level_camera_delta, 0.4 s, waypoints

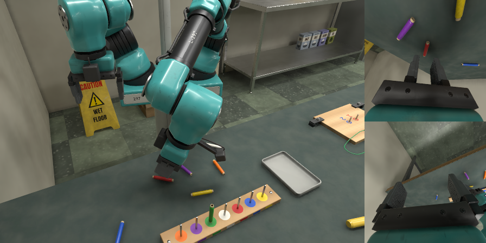R -213 302 548, 0 100 0, 98 0 17, 94. L -45 430 421, -39 92 9, -25 -1 -97, 28. Camera 485, -1 58 82, 100 1 0

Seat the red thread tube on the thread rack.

R500500500 L504515500
